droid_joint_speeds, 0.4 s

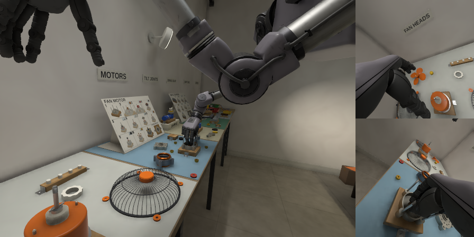R joints -30 52 103 89 -45 -69, 291 -405 54, 5 7 -100, 56 83 8, 4, tips 15 37 125, 21 57 126, 5 56 125, -11 40 66, -27 38 59. L joints 41 -20 98 -20 -101 -3, 602 157 394, 0 0 -100, -100 0 0, 96, tips 15 12 123, 26 -105 124, 5 -106 125, -16 -106 122, -40 -102 103. Torso joints 604. Base. Camera 422 463 360, -6 -98 -20, -100 5 5

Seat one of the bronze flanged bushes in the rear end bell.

[-0.20, 0.37, 0.22, 0.08, 0.23, 0.27, 0.94, 0.000, 0.000, 0.000, 0.000, 0.000, 0.000, 0.000, -0.003, -0.003, 0.000, 0.000, 0.000, 0.000, 0.000, 0.000, 0.00, 0.00, 0.00, 0.00, 0.01, 0.00, 0.00, 0.000, 0.000, 0.000, 0.000, 0.000, 0.000, 0.000, 0.000, 0.000, 0.000, 0.000, 0.000, 0.000, 0.000, 0.000, 0.001, 0.000, 0.000, 0.000]
